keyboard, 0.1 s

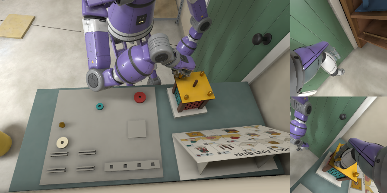R 162 574 409, 5 100 0, 97 -5 23, 7, tips 15 35 124, 24 54 125, 6 58 125, -10 42 56. L 321 1101 722, -8 100 2, -97 -8 24, 40, tips 15 -19 124, 21 -74 125, 4 -74 125, -12 -75 122. Base. Camera 1572, 2 89 46, 100 -2 0

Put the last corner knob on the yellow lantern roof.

R> d1 f1 x7
